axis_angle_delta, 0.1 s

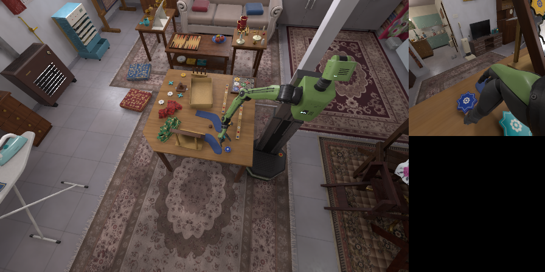R 243 -489 64, 45 55 -71, 77 -64 -1, 60, tips 15 -4 125, 15 98 125, 7 44 74, -10 40 66. Base. Camera 975 -438 1482, -46 -16 -87, -28 96 -3

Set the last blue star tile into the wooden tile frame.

position: 0.0 0.1 -0.3; rotation: -0.94 0.32 -0.14 0.2; gripper: 6.1; thumb: 0.0 0.0 0.0; index: 0.0 0.0 0.0; middle: -0.1 0.0 -0.1; ring: 0.0 0.0 0.0
base: 0.0 0.0 0.0
